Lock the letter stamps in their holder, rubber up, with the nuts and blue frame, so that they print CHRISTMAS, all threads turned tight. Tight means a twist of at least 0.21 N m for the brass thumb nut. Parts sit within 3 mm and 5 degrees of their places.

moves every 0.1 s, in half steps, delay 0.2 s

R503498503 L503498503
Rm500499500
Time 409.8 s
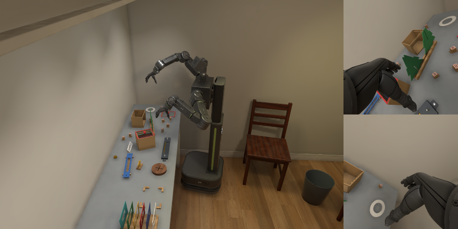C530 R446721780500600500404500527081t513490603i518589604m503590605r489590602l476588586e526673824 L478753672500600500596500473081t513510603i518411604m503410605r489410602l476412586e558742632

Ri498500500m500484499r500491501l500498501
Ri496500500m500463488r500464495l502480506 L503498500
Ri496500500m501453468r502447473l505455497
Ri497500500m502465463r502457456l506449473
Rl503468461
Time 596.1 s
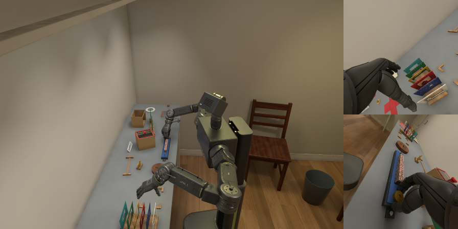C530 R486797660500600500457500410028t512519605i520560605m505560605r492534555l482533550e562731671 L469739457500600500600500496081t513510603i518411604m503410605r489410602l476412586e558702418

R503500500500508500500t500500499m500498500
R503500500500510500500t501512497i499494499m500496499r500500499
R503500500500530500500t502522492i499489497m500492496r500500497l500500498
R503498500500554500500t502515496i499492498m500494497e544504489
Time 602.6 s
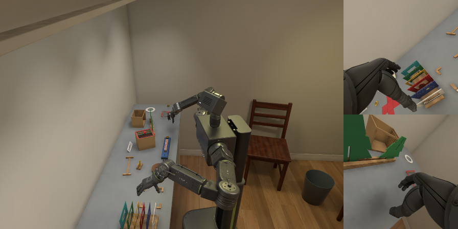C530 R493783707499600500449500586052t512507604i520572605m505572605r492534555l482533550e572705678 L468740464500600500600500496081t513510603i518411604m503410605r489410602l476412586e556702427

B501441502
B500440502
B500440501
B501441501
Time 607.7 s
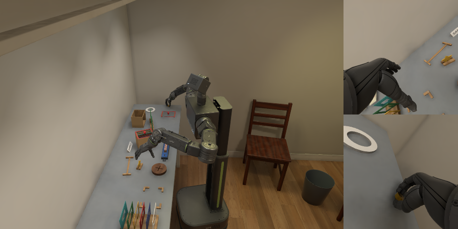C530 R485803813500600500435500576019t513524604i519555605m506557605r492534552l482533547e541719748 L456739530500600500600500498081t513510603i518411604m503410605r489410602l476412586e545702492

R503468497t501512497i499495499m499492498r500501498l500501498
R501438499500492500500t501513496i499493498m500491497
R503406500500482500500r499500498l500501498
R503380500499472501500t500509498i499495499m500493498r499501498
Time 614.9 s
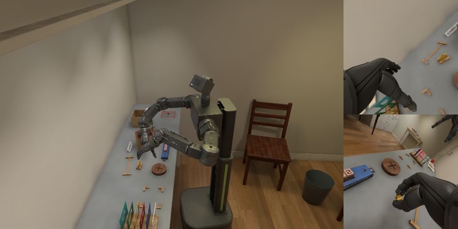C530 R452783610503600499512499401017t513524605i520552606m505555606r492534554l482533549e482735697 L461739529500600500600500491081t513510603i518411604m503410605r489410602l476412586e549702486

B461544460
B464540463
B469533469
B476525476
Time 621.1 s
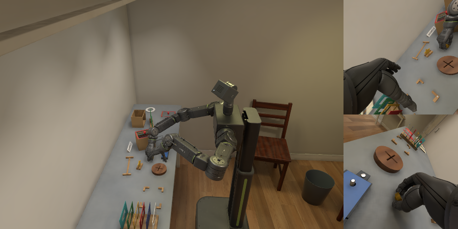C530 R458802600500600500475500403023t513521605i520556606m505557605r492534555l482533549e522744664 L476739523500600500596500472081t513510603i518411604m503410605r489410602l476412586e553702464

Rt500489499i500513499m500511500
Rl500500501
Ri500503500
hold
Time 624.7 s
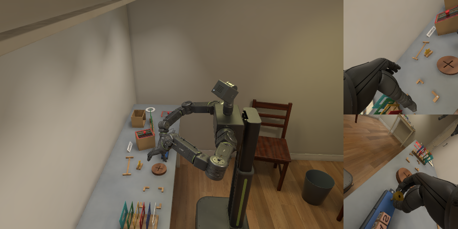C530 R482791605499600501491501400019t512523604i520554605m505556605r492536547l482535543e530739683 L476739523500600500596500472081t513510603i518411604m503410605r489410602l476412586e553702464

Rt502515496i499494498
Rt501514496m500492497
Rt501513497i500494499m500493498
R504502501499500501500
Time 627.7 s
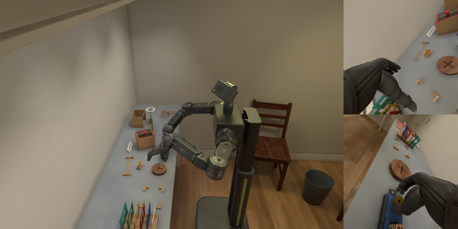C530 R482796601500600500453500411034t510512605i520558605m506560606r492536547l482535543e532742684 L476739523500600500596500472081t513510603i518411604m503410605r489410602l476412586e553702464

R470498482t500513498
R463498498t497513498
R465500516t493510498e493492493
R475500532t492503499e502490507
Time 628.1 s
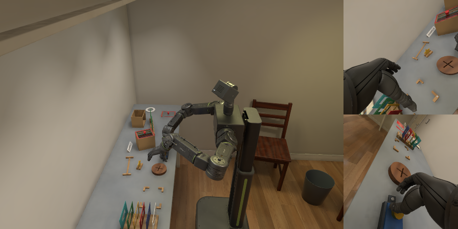C530 R481796596500600500453500411030t518517604i520559605m506560606r492536547l482535543e529742680 L476739523500600500596500472081t513510603i518411604m503410605r489410602l476412586e553702464

R491500538t493499500e509492517
R506498534t496496501e513496521
R522500524t497493502e513496521
R531498508t499492502e513500518
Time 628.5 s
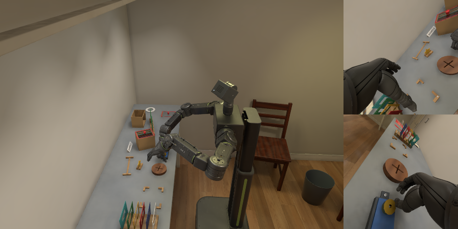C530 R476796600500600500454500411018t511529602i520559605m506560606r492536547l482535543e529741680 L476740523500600500596500472081t513510603i518411604m503410605r489410602l476412586e553702464

R535500498t502491502e509502511
R536500485t505491502
R532500475t509494501
R521498470t512499501
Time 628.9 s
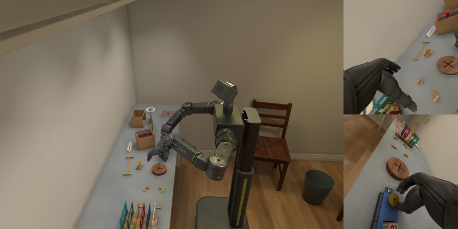C530 R479796602500600500454500411025t503522603i520559605m506560606r492536547l482535543e531741684 L476740523500600500596500472081t513510603i518411604m503410605r489410602l476412586e553702464

R502498466t513505501
R482498469t509509500
R470498482t505511499
R463498498t501512499
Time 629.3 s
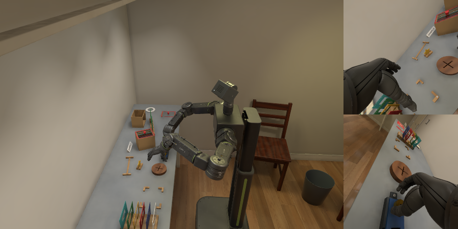C530 R483796600500600500454500411037t510509605i520559605m506560606r492536547l482535543e531741682 L476739524500600500596500472081t513510603i518411604m503410605r489410602l476412586e553702464

R466498515t498510499
R474498530t493507499
R490500537t491501500
R504500537t489496501
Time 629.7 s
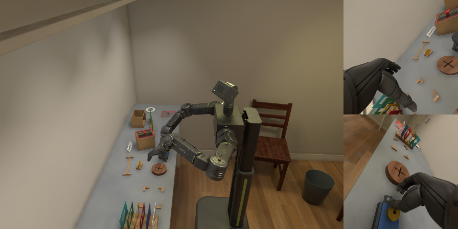C530 R478796597500600500454500411024t523523604i520559605m506560606r492536547l482535543e528742679 L476739523500600500596500472081t513510603i518411604m503410605r489410602l476412586e553702464

R520502528t490490502
R531502516t492486503
R538502501t497483503
R539502488t501481503
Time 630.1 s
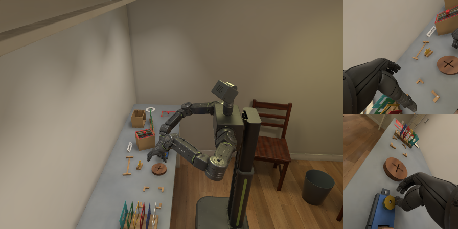C530 R476796601500600500454500411014t511533601i520559605m506560606r492536547l482535543e530741682 L476740523500600500596500472081t513510603i518411604m503410605r489410602l476412586e553702464

R533502477t505483503
R521500470t510492502
R502498469t513500502
R484500471t513505501
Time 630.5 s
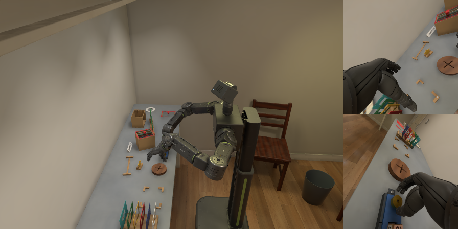C530 R481797602500600500454500411032t500514603i520559605m506560606r492536547l482535543e532742684 L476739523500600500596500472081t513510603i518411604m503410605r489410602l476412586e553702464

R470500482t510510500
R465500497t505514500
R468498513t500516499e491492492
R474498527t495516499e500490506
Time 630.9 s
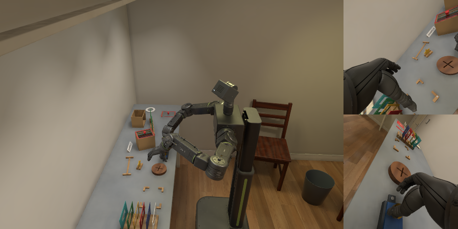C530 R481797597500600500454500411042t518505605i520559605m506560606r492536547l482535543e530742680 L476739523500600500596500472081t513510603i518411604m503410605r489410602l476412586e553702464

R485500536t491514499e507490515
R497500538t486508500
R512500531t484499501
R527502518t485490503
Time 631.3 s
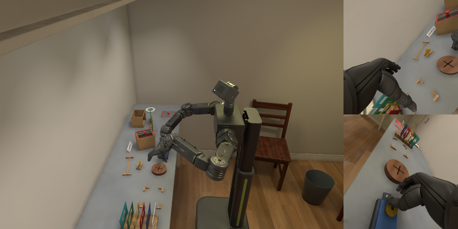C530 R477796599500600500453500412020t530526602i520559605m506560606r492536547l482535543e529741680 L476739522500600500596500472081t513510603i518411604m503410605r489410602l476412586e553702464

R534502505t485483505
R537502494t483477505
R529502487t485471506
R519502483t488467506
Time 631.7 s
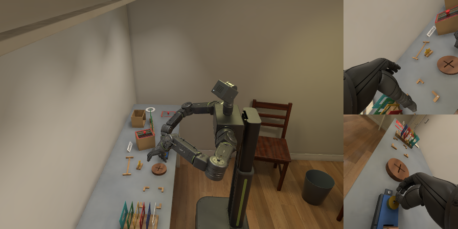C530 R479796601500600500453500412006t516541597i520559605m506560606r492536547l482535543e531741683 L476740523500600500596500472081t513510603i518411604m503410605r489410602l476412586e553702464

R501502482t492464505
R486504486t494463503
R472506495t497464502
R466506509t500466501
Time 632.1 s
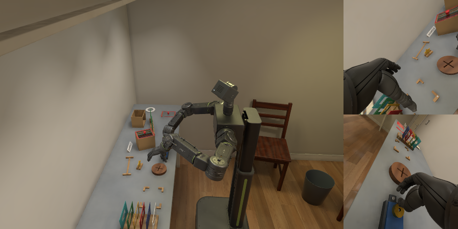C530 R482796597500600500454500411015t504532601i520559605m506560606r492536547l482535543e530742682 L476739523500600500596500472081t513510603i518411604m503410605r489410602l476412586e553702464

R468508525t500469499
R478510540t499471498
R491510547
R508508547t494473498
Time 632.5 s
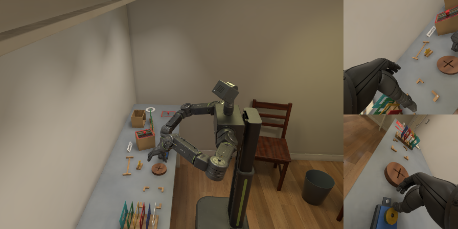C530 R477795595500600500454500411027t513519605i520559605m506560606r492536547l482535543e528741679 L476739522500600500596500472081t513510603i518411604m503410605r489410602l476412586e552701464

R525504532t501480499
R533498512t503507501i500501500r500500501l500500501
R535498492t504519502r500500503l500500502
R534500482t504520501r500499503l500499503
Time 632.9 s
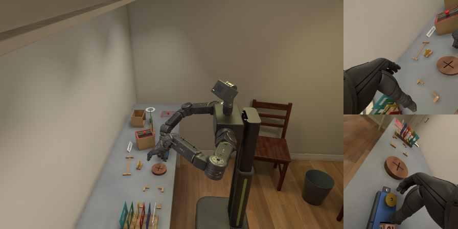C530 R477797603500600500453500412050t508496603i520559605m506560606r492536547l482535543e531741683 L476739524500600500596500472081t513510603i518411604m503410605r489410602l476412586e552702464

R525500477
R514500474t502509500r500498503l501498504
R499498472t503510499e483498478
R482498472t503512499r500499502
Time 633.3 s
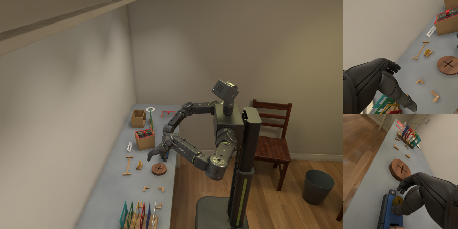C530 R482797601500600500453500411036t510511605i520559605m506560606r492535550l482534545e532742684 L476739523500600500596500472081t513510603i518411604m503410605r489410602l476412586e553702464

R470498482t501513498r500500502
R462498497t497513498
R464498515
R474500530t493503499
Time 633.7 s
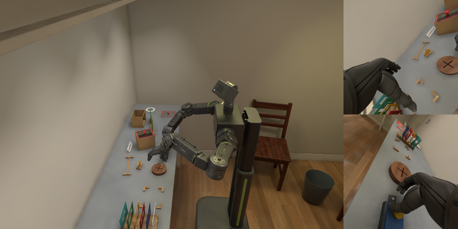C530 R481797597500600500454500411030t518517605i520559605m506560606r492533553l482533548e529742680 L476739523500600500596500472081t513510603i518411604m503410605r489410602l476412586e553702464

R491500538t493498500
R508500535t495495501
R520500525t497492502
R531500513t499489503
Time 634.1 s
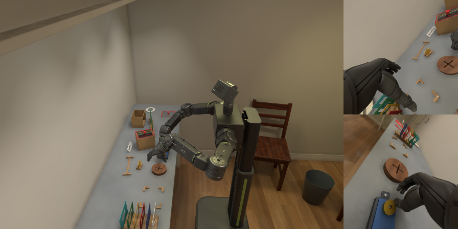C530 R476797599500600500454500411018t513529602i520559605m506560606r492533554l482533549e529741680 L476740523500600500596500472081t513510603i518411604m503410605r489410602l476412586e553702464

R534500508t502488503
R534500513t505488502
R527500515t509491502
Rt510496501
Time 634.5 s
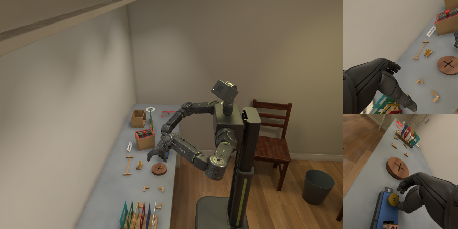C530 R479797603500600500454500411025t504522603i520559605m506560606r492533554l482533549e532741684 L476739523500600500596500472081t513510603i518411604m503410605r489410602l476412586e553702464

Rt504501500
Rt501504500r500500501l500500501
R500500503
Rt499503500
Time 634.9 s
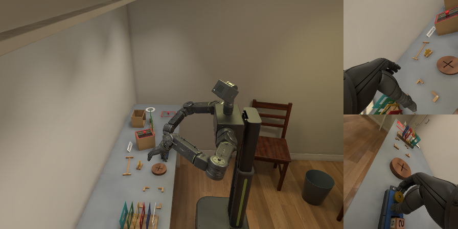C530 R482797604500600500454500411033t513514605i520559605m506560606r492533554l482533549e534741686 L476739523500600500596500472081t513510603i518411604m503410605r489410602l476412586e553702464

R503498503500494500500t499501500i500501500m500501500r500500501
R501500501500466500500
R501502501500432500500
R500502500500406500500
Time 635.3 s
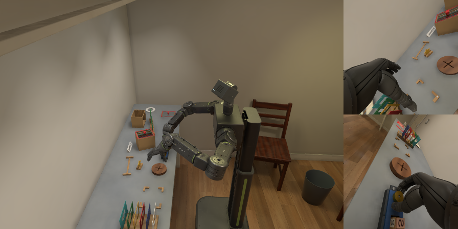C530 R482797605500600500454500411029t513518605i520560605m506560606r492533555l482533550e534741686 L476739523500600500596500472081t513510603i518411604m503410605r489410602l476412586e553702464

R500498500499396501500
R500498500497392500500
R501498499497390500500t500499499e450492425
R503498497497390500500e442468416
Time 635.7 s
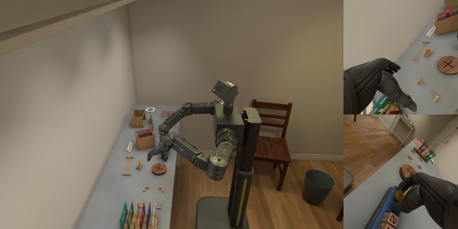C530 R482798605500600501489501401030t513518605i520560605m506561605r492533555l482533550e530741681 L476739523500600500596500472081t513510603i518411604m503410605r489410602l476412586e553702464

R501498499499396501500e441450414
R501496501499424501500
hold
hold
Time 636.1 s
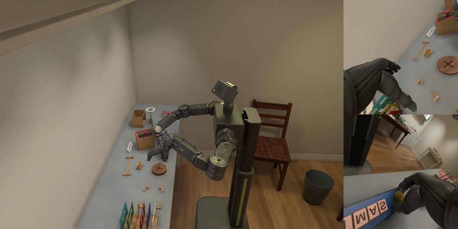C530 R482798604500600500556500417030t513518604i520560605m506561605r492533555l482533550e522738669 L476739523500600500596500472081t513510603i518411604m503410605r489410602l476412586e553702464

hold
hold
hold
R500500500500502500500t500504501i500495500m500494500e496490496
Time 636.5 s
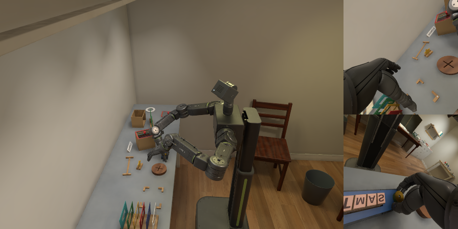C530 R482797605500600499570500428031t513517604i520560605m506561605r492533555l482533550e519735664 L476739523500600500596500472081t513510603i518411604m503410605r489410602l476412586e553702464

R501500501500504500500e494488497
R501498501500506500500t500504500i500495500m500494500
R503498503500508500500t500506500i500496500m500499500
R503498503500508500500t501511497i499495499m499494498r500501499
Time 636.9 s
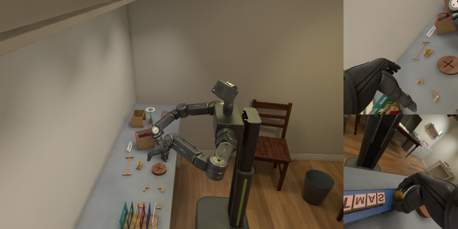C530 R481797604500600499569500428025t513520605i520557605m506557606r492533555l482533550e519734664 L476739523500600500596500472081t513510603i518411604m503410605r489410602l476412586e553702464

R503498503500510500500t502521493i498490497m499490495r500500498l500500498
R503498503500528500500t502524491i498489496m499487494r500500497l501500498
R501498501500550500500t501515496i499493498m500492497
R501498501500570500500t501513496i499494498m500493497r500500498l501500498
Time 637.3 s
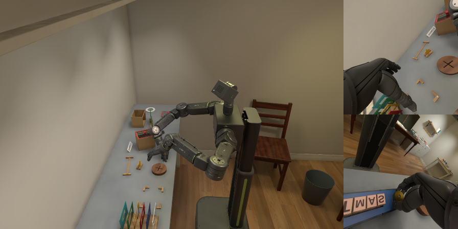C530 R482797605500600500566500425020t513522605i520555606m505556606r492534554l482533549e519734665 L476739523500600500596500472081t513510603i518411604m503410605r489410602l476412586e553702464

R503498503500582500500t501512496r499500498e528486563
R503498503500590500500r499500498l500500498
R503498503499592501500t501514496r500500498l500500498
R503498503499594501500t502517495i499491497m500490496r500500498
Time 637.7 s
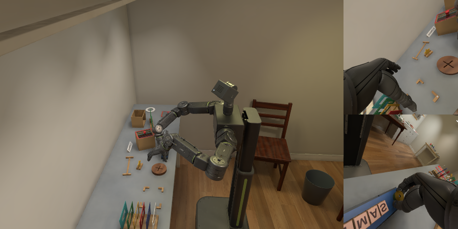C530 R482797605500600501537501407020t513522604i520555605m505556605r492533552l483533547e522733673 L476739523500600500596500472081t513510603i518411604m503410605r489410602l476412586e553702464

R503498503499594501500t502521493i499489497m499488496r500501498l500501498
R503498503497594500500t502522492i498489496m499488495
R503498503497592500500t502521493r500501499
R504498501497592500500r500501499l500501499
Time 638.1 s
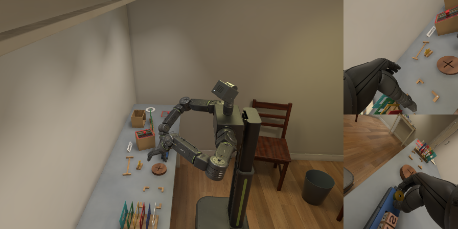C530 R482798605500600501484501401020t513523604i520555605m505556605r492533549l482533544e526728682 L476739523500600500596500472081t513510603i518411604m503410605r489410602l476412586e553702464

R504498501499592501500
R501498501499594501500e509540503
R500496503499590504500
R500496503499566504500t503519493i499489497r500501499l500501500
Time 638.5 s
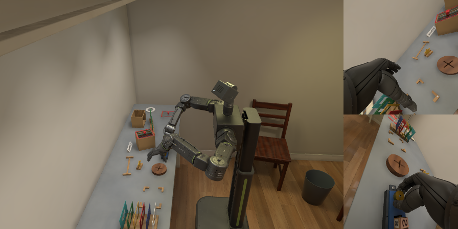C530 R482798604501600501437501423019t512524604i519555605m505556605r492535548l482534543e528725685 L476740523500600500596500472081t513510603i518411604m503410605r489410602l476412586e553702464

hold
hold
Rt502513496i499493498m500491497
R502496504500502500500
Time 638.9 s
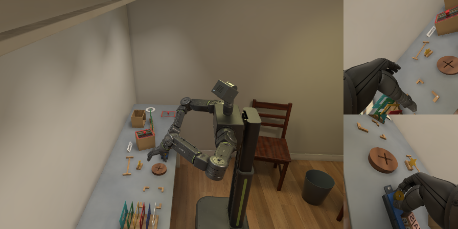C530 R482798604500600499411500454019t512524604i520555605m505556605r492536547l482535543e528731684 L476739523500600500596500472081t513510603i518411604m503410605r489410602l476412586e553702464

Rt501515496i498492498
R503498503500516500500t502518494i498491497m500490496
R503498503500542500500t502519494i498490497m500489496
R503498503500566500500t502518494
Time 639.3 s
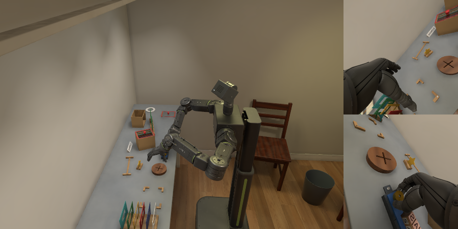C530 R482797605500600500410500455020t513523604i520555605m505556605r492536547l482535543e528731684 L476739523500600500596500472081t513510603i518411604m503410605r489410602l476412586e553702464

R501498501500580500500t501512497i499493498m500492497e478526457
R503498500500584500500e466506443
R504498498500586500500e447458425
R504498498500586500500e434404404
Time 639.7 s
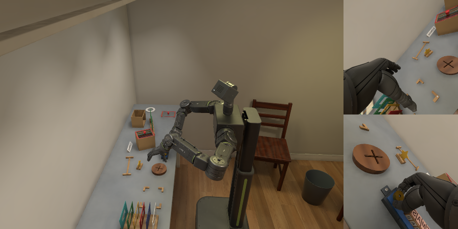C530 R482798604500600499401500484020t513523604i520555605m505556605r492536547l482535543e527736680 L476739523500600500596500472081t513510603i518411604m503410605r489410602l476412586e553702464

R504498501503586500500t502515496i499492498m500491497e434372384
R503498503503572500500t503517495i499491497m499489496e451390395
R502498504503546500500t504518494i498490497m499487495
hold
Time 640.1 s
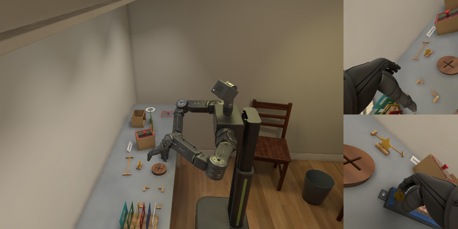C530 R482798604500600499406501533020t511524604i520555605m506557605r492536547l482535543e517724666 L476739523500600500596500472081t513510603i518411604m503410605r489410602l476412586e553702464

hold
R504498504500502500500t503516495i499491497m500489496
Rt502514496i499492498m500491497
Rt501516495i499491497m500490496
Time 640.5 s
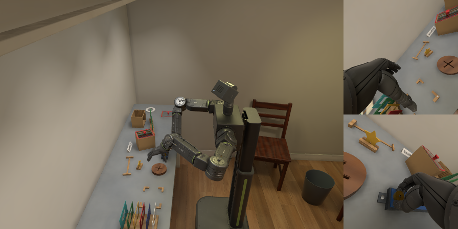C530 R482798604500600500414500551019t512524604i519555605m505556605r492536547l482535543e514716657 L476739523500600500596500472081t513510603i518411604m503410605r489410602l476412586e553702464

R503498503500502500500t501518494i499490497m500489496e500494492
R503498503500514500500e495484476
R503496503500526500500e492474459
R503498500500536500500t500511497i498494498m499492497e492472453
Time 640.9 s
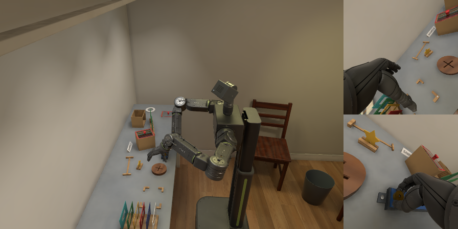C530 R482798604500600500414500551020t513523604i520555605m505556605r492536547l482535543e514716657 L476739523500600500596500472081t513510603i518411604m503410605r489410602l476412586e553702464

R503498500500540500500e493472452
R504498501500540500500t501513497i498493498e495474451
R504496501500538500500t501512497e496478452
R504498501500528500500t501515495i499492497m500491496
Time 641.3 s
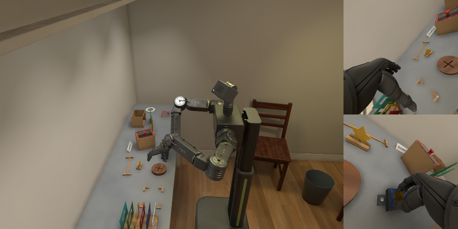C530 R482798604500600500424500566020t513523604i520555605m505556605r492536547l482535543e513712650 L476739523500600500596500472081t513510603i518411604m503410605r489410602l476412586e553702464

Rt501517494i499491497m500490496
Rt501518494i499490497m500489495
Rt501519494m500488495
Ri498489497
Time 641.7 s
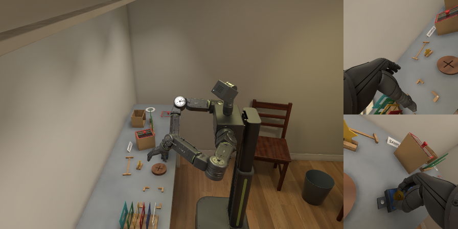C530 R482798604500600500437500578020t513523604i520555605m505556605r492536547l482535543e513709645 L476740523500600500596500472081t513510603i518411604m503410605r489410602l476412586e553702464

hold
R504498501500508500500i498490497e500494489
R504498501500526500500e499490472
R504498501500540500500t501518494i498491497m499489496e499490458
R503498500500548500500e500490453
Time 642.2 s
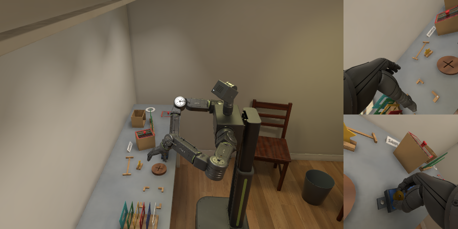C530 R482798604500600500438500579019t513523604i520555605m506556605r492536547l482535543e513709644 L476739523500600500596500472081t513510603i518411604m503410605r489410602l476412586e553702464

R504498501500552500500t501517495e502490452
R504498501500554500500e503490453
R504498501500544500500t502517495
R503498500500528500500m499490496
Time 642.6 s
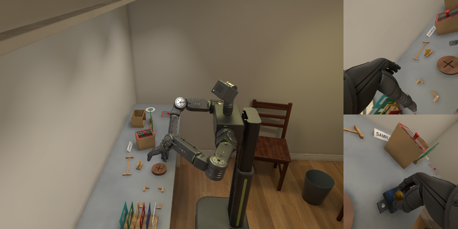C530 R482798604500600500460500592020t513523604i520555605m506556605r492536547l482535543e513706637 L476739523500600500596500472081t513510603i518411604m503410605r489410602l476412586e553702464

hold
hold
R504498501
hold
